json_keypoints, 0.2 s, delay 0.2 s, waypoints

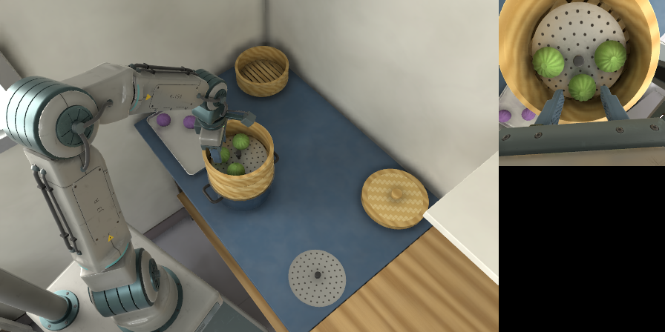R 445 78 196, 1 0 -100, -88 -47 -1, 54. Camera 67 -350 1042, 38 34 -86, 59 -81 -5
{"arm": {"points": [444.0, 78.6, 315.6, 477.4, 95.9, 195.8, 412.2, 60.8, 195.4]}}

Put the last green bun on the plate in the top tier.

{"arm": {"points": [458.7, 101.0, 397.5, 490.6, 118.8, 277.3, 425.7, 83.2, 277.6]}}
